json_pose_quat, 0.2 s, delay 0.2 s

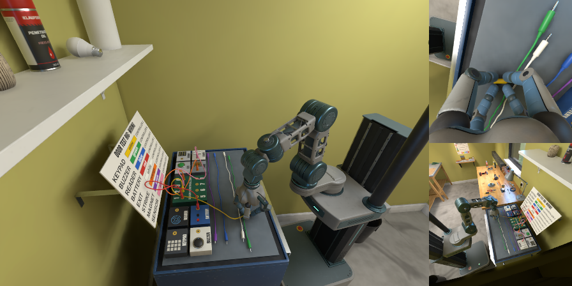R 524 91 991, -1 0 -100, 85 -52 0, 20, tips 0 -20 157, 20 0 158, 0 19 157, -19 0 158. Base. Camera 771 561 1676, -19 -81 -55, -97 23 -1
{"arm": {"position": [0.524, 0.091, 0.991], "rotation": [0.001, -0.872, -0.489, 0.003], "gripper": 0.020, "thumb": [0.000, -0.020, 0.157], "index": [0.020, 0.000, 0.158], "middle": [0.000, 0.019, 0.157], "ring": [-0.019, 0.000, 0.158]}, "base": [0.000, 0.000, 0.000]}

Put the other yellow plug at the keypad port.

{"arm": {"position": [0.524, 0.091, 0.990], "gripper": 0.012, "thumb": [0.000, -0.015, 0.157], "index": [0.015, 0.000, 0.158], "middle": [0.000, 0.015, 0.157], "ring": [-0.014, 0.000, 0.158]}}
